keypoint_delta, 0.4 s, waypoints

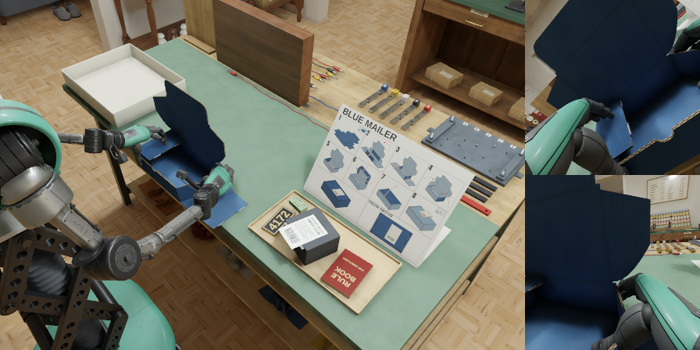R -172 996 996, -35 65 68, 70 -29 65, 68, tips 17 -2 125, 22 83 127, 4 78 125, -13 106 121, -27 102 103. L -364 956 1069, 22 93 30, -68 37 -64, 96, tips 14 12 123, 21 -95 127, 4 -106 125, -12 -106 122, -28 -104 102. Base. Camera 1847, 0 71 71, 100 0 0

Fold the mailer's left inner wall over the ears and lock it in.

R494510500516498510493504490t479501497i500496500m501493500r500500500l500501500 L535501513448483482441540473t503495502i501500500m500500501r500500500l500500500 B500500500
